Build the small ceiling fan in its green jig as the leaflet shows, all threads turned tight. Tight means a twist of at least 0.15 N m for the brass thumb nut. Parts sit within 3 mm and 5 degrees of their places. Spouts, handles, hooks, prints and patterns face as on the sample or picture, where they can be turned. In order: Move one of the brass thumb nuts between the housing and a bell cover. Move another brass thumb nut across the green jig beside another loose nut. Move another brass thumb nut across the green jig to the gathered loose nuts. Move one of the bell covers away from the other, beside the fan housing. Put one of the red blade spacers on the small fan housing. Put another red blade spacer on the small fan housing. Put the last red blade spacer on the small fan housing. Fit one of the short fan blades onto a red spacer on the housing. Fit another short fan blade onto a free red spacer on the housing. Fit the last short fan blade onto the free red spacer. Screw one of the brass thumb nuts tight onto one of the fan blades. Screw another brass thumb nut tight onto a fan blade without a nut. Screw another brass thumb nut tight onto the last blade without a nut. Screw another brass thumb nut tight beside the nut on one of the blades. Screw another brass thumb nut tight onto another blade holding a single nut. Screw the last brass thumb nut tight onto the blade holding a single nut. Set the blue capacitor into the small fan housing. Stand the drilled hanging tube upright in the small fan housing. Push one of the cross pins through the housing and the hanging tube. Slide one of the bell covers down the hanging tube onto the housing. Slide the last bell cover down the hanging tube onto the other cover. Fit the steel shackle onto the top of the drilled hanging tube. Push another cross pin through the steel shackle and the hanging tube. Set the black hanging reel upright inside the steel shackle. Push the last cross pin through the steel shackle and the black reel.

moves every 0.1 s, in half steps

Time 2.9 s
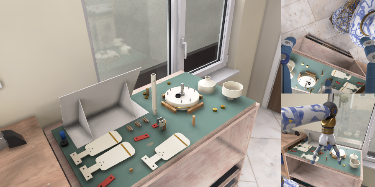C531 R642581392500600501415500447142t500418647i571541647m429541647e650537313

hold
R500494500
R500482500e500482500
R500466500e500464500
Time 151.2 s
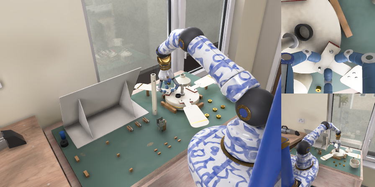C531 R528663520509600499409509541031t500475632i520512632m480512632e543566450

R500506500
R500498500t500505498i493494496m508494495
Rt500502499i496496498m504496497
Ri498497499m502497498
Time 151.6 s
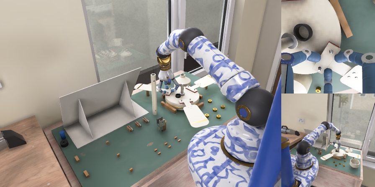C531 R528663520509600499409509541032t500475632i520511632m480512632e543566450

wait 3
R500500500t500502499m502498498
Rt500501500i499499500m501499500
Rt500499500i501500500m499500500
Ri501501500m499501500
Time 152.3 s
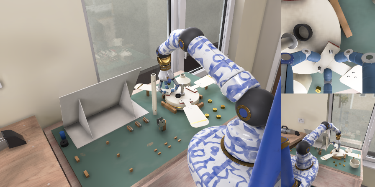C531 R528663520509600499409509541033t500474632i520511632m479511633e543566450

Rt500498500i502501500m498501500
Rt500497500i502502500m498502500
Rt500497500i503502500m497502500
Ri503502500
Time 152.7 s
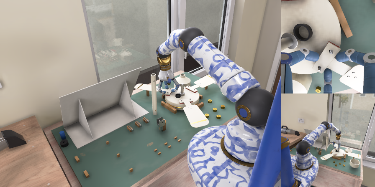C531 R528663520509600499409508541039t500471632i523513632m476513632e543566450

hold
Rm499501500
hold
R500498500
hold
R500498500
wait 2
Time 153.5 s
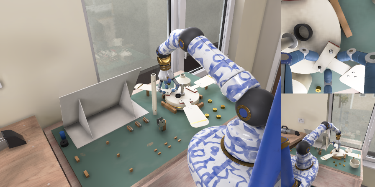C531 R528663520509600499409508541042t500470632i525514632m475514633e543566450

R500484500
R499468497
R498456484500494500500
R498454467500486500500
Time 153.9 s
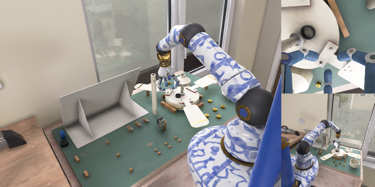C531 R527657519509600499409508540042t500470632i525514632m475514633e543562448

R508462445497476501500
R523474430497468501500
R545490428497466501500
R562500434497466503500
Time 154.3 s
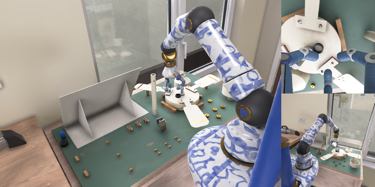C531 R534652504508600501402507517042t500470632i525514632m475514633e547546439

R575508439497464503500
R580510443497464503500
R582512444497464503500
R584512445497464503500
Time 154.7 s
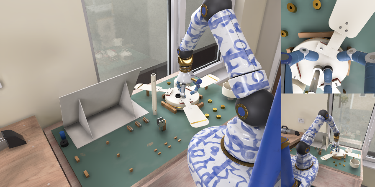C531 R551655492505600501401505490042t500470632i525514632m475514633e558536435

R583512447497466503500
R585514447499466504500
R584516449499466504500
R582514450499466502500
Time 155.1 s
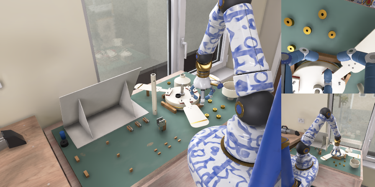C531 R567657482502600501405503468042t500470632i525514632m475514633e571531431

R571512455499470502500
R563512460499474502500
R553510469499478502500
R544508474497482501500
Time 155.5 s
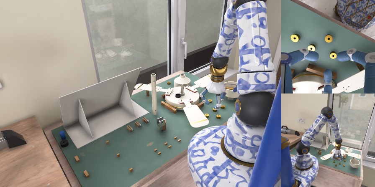C531 R582660473501600502415501448042t500470632i525514632m475514633e581529429

R537506476497484501500
R531506480500488500500
R520504488500492500500
hold
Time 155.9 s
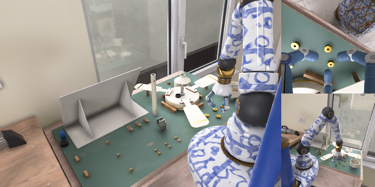C531 R587661469500600501419501441042t500470632i525514632m475514633e586528428

R500500500500500500500
hold
R500498500
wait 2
Rt500499502i502501502m498501502
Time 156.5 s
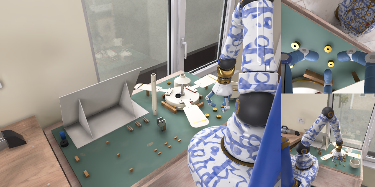C531 R587661469500600501419501442042t500470632i525514632m475514633e586528428

Rt500488510i512507510m488507510
Rt500468516i529517516m472517516
Rt500457512i538522512m463522512
Rt500461504i534520504m467520504
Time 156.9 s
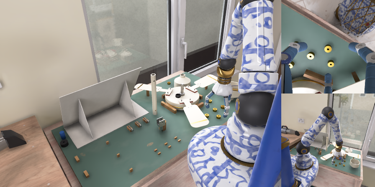C531 R587661469500600501419501442114t500434648i556532649m444532649e586528428

Rt500477499i521512499m479512499
Rt500490498
Rm496502499
Rt500498500
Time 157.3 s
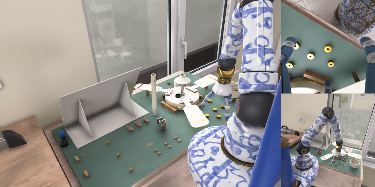C531 R587661469500600501419501442142t500419647i571541647m429541647e586528428

Rt500499500
hold
Rt500509500i495497500m505497500
Rt500511500i491495500m509495500
Rt500504501i495497502m505497502
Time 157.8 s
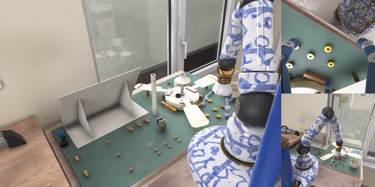C531 R587661469500600501419501442132t500427647i564537647m436537647e586528428

Rt500498499i501500499m500500499
Rt500500499i498499499m502499499
Rt500502499i499499499m502499499
Rt500504500i497499499m503498499
Rt500506502i494497502m507496502
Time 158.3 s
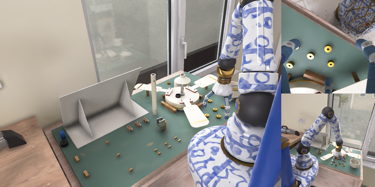C531 R587661469500600501419501442130t500427646i563536647m438536647e586528428

Rt500501500i499500500m501499500
Rt500503501i495497501m505497501
Rt500506501i490494501m510494501
Rt500502499i499500499m500500499
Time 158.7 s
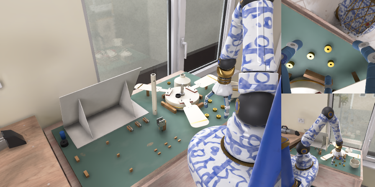C531 R587661469500600501419501442117t500431648i557533648m444533648e586528428

Rt500504500i496498500m504497500
Rt500498499i505503499m494503499
Ri502501499m499501499
Rt500500499i502501499m498502499
Rt500502500i501500500
Rt500508500i495497501m506497501
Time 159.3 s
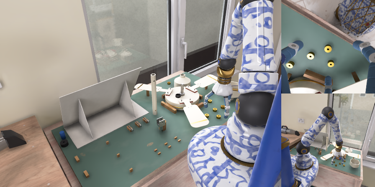C531 R587661469500600501419501442116t500434647i558533647m443533647e586528428

Rt500503500i499499500m502499500
Rt500503500i497498500m504497500
Rt500507500i490494500m510494500
Rt500499500i499500500m501499500
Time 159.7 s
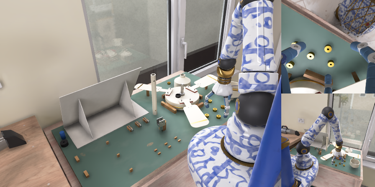C531 R587661469500600501419501442105t500439647i553531647m449530647e586528428

Rt500504500i494497500m506496500
Rt500498500i503501499m496502500
Rt500502500i499499499m499501500
Rt500503500i497498500m503498500
Rt500503500i499499500m501499500
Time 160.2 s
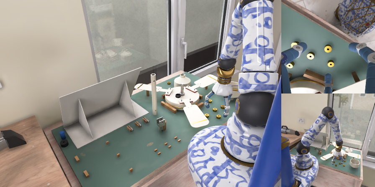C531 R587661469500600501419501442098t500442647i549528647m452528647e586528428

Rt500503500i496498500m503498500
Rt500509499i489494499m509495499
Rt500501500i498499500m502499500
Rt500505500i494497500m507496500
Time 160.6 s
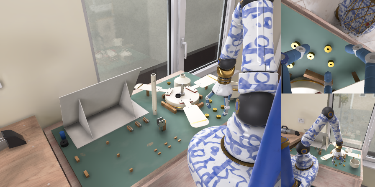C531 R587661469500600501419501442086t500447647i543525647m457525647e586528428

Rt500499500i503502500m497502500
Rt500503500i499500500m500500499
Ri501500500m499501500
Rt500504500i498498500m503499500
Rt500504500i494497500m506497500
Rt500502500i498499500m502499500
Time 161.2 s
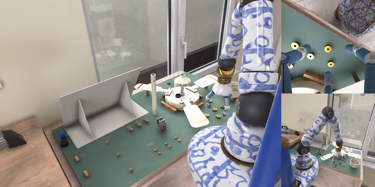C531 R587661469500600501419501442083t500451647i543524647m458525647e586528428

Rt500504500i495497500m505497500
Rt500509499i490494499m510494499
Rt500501500i499499500m501499500
Rt500505499i493496499m506496499
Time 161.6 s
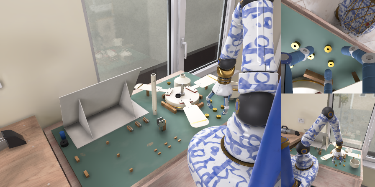C531 R587661469500600501419501442067t500457646i535520646m465520646e586528428

Rt500500501i502501500m498501500
Rt500501500i499499500m501499500
Rt500504499i494497499m506497499
R499498502t500502500i498499500m501499500
Ri500500501
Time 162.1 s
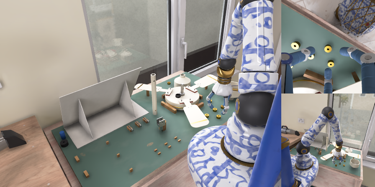C531 R587661469500600501419501442059t500460646i531518646m469518646e586528428

Rt500505499i495497499m505497499
Rt500502500i500500501m500500501
Rt500503500i495497499m504498500
Rt500500501i502501501m498501501
Ri500500501m500501500
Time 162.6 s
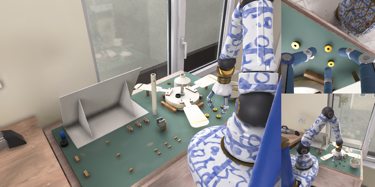C531 R587661469500600501419501442054t500463646i530517646m470517646e586528428

Rt500504499i495497499m505497499
Rt500502500i499500500m501500500
Rt500504499i495497498m504497499
Rt500507499i491495497m508495498
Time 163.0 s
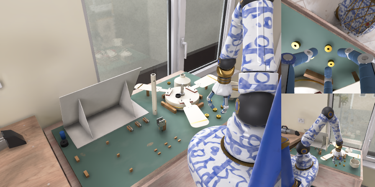C531 R587661469500600501419501442048t500467646i526515646m473516646e586528428

Rt500503501i500500501m501500501
Rt500503499i496497499m504498499
Rt500498501i505503502m496502502
Rt500500501i500500501m500500501
Rt500504499i496498499m504498499
Rt500501500i500500501m501500500
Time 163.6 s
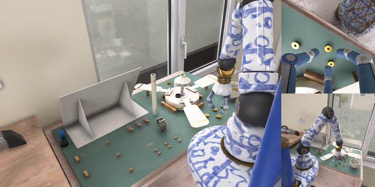C531 R587661469500600501419501442043t500469647i525514646m475515647e586528428

Rt500501500i501501500
Rt500498501i501501501m499500501
Rt500503499i495497498m504497499
Rt500502500i498499500m501499500
Rt500503499i497498499m503498499
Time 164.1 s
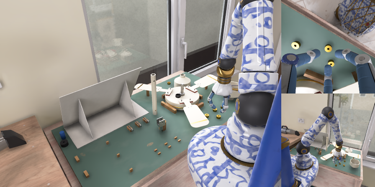C531 R587661469500600501419501442037t500472646i522513646m478513646e586528428

Rt500507498i492495497m509495497
Rt500499500i500500501m500500501
Rt500502500i497498499m503498499
Rt500498502i504503502m496503502
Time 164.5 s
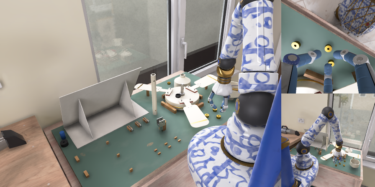C531 R587661469500600501419501442029t500475645i518511645m481511645e586528428

R498502499t500501501i499499500m501499500
R498504499t500500501i503502501m497502501
R500512500m498501501
R500520500
